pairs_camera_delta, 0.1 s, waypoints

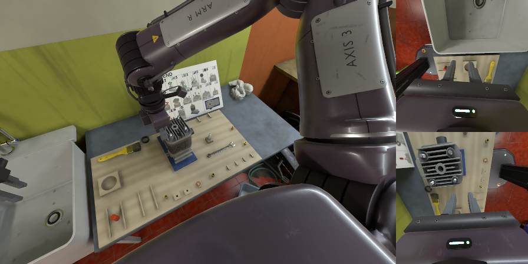R -125 2 520, 0 61 79, 50 68 -53, 28. L -517 171 426, 0 61 79, -36 -74 57, 30. Base. Head -28 52. Camera 1495, 0 -61 -79

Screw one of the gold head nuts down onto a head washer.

R: position x=-4 y=+15 z=-1 rotation rx=+0.1 ry=-17.7 rz=-22.8 | L: position x=+1 y=-1 z=-1 rotation rx=+0.0 ry=-0.7 rz=-0.1 | base forward=+0 left=+0 turn_left=+0.0 | head pan=+0.5 tilt=+0.0
